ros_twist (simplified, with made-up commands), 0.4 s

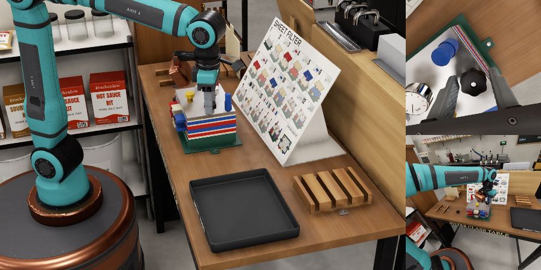R 464 -400 132, 0 0 -100, -53 -85 0, 43. Camera -73 -1692 897, 31 79 -52, 92 -39 -4

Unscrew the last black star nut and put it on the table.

twist: {linear: {x: -0.002, y: 0.002, z: -0.002}, angular: {x: 0.00, y: 0.00, z: 0.08}}
gripper: {position: 0.000}
